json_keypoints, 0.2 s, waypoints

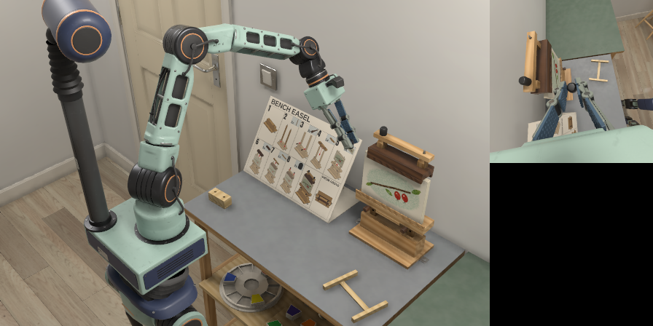R 548 -213 400, 8 -58 -81, -99 -14 0, 21. Base. Camera -600 -1084 1350, 53 61 -58, 74 -68 -4
{"arm": {"points": [538.9, -143.2, 496.9, 568.3, -209.9, 399.4, 527.6, -215.5, 399.6]}, "base": [0.0, 0.0, 0.000]}

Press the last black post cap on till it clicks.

{"arm": {"points": [562.7, -184.1, 515.7, 584.9, -251.7, 418.5, 565.0, -255.1, 418.5]}, "base": [-0.6, -0.3, 0.000]}
